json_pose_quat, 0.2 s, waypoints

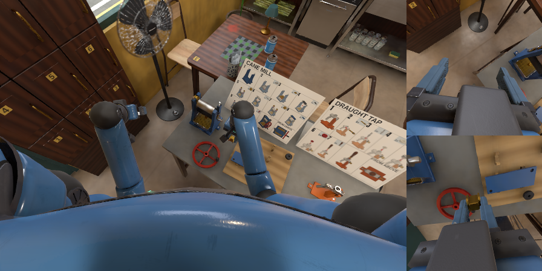R 440 -109 967, 0 0 -100, -46 -89 0, 24. L 445 313 1125, 55 15 -82, 26 -97 0, 94. Base. Camera 92 4 1708, 43 3 -90, 7 -100 0
{"right": {"position": [0.440, -0.109, 0.967], "rotation": [0.001, -0.971, 0.239, -0.001], "gripper": 0.024}, "left": {"position": [0.445, 0.313, 1.125], "rotation": [0.040, -0.946, -0.125, -0.297], "gripper": 0.094}, "base": [0.000, 0.000, 0.000]}

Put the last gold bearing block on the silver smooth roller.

{"right": {"position": [0.528, -0.061, 1.025], "rotation": [0.021, -0.967, 0.251, -0.031], "gripper": 0.000}, "left": {"position": [0.445, 0.314, 1.125], "rotation": [0.038, -0.947, -0.124, -0.295]}}
